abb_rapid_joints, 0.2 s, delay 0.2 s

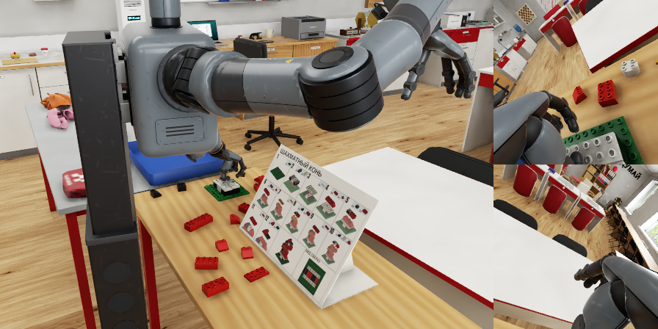R joints 61 85 -33 105 -100 80 -144, 552 -243 534, 1 0 -100, 100 0 1, 96, tips 17 -13 122, 29 106 123, 6 107 125, -18 107 121. L joints -37 58 -20 105 -14 -34 90, 317 461 42, 0 1 -100, -87 -50 -1, 14, tips 16 -25 107, 26 -66 109, 6 -45 66, -13 -41 59. Torso joints 769. Base. Camera -75 -977 760, 27 87 -40, 96 -30 0
T_ROB_R: MoveAbsJ [60.7,85.1,-33.5,105.3,-100.0,80.4,-144.4], vmax, fine, tool0;
T_ROB_R: g_MoveTo 96.0;
T_ROB_R: Set_thumb [16.9,-12.7,121.9];
T_ROB_R: Set_index [29.1,106.0,123.5];
T_ROB_R: Set_middle [5.6,107.0,124.6];
T_ROB_R: Set_ring [-18.0,106.8,121.1];
T_ROB_L: MoveAbsJ [-37.5,57.8,-19.6,104.8,-14.1,-33.8,89.6], vmax, fine, tool0;
T_ROB_L: g_MoveTo 14.1;
T_ROB_L: Set_thumb [16.0,-24.8,107.2];
T_ROB_L: Set_index [25.7,-66.0,108.6];
T_ROB_L: Set_middle [5.6,-44.7,66.1];
T_ROB_L: Set_ring [-13.4,-41.3,58.8];
Set_torso [768.6];
Set_base [0.0,0.0,0.0];

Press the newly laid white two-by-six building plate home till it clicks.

T_ROB_R: MoveAbsJ [60.7,85.1,-33.5,105.4,-100.0,80.3,-144.3], vmax, fine, tool0;
T_ROB_L: MoveAbsJ [-33.8,58.1,-22.0,101.9,-12.2,-33.3,89.4], vmax, fine, tool0;
T_ROB_L: g_MoveTo 19.2;
T_ROB_L: Set_thumb [16.6,-22.4,107.4];
T_ROB_L: Set_index [26.4,-71.0,108.6];
T_ROB_L: Set_middle [5.6,-43.7,73.9];
T_ROB_L: Set_ring [-13.3,-40.0,65.9];
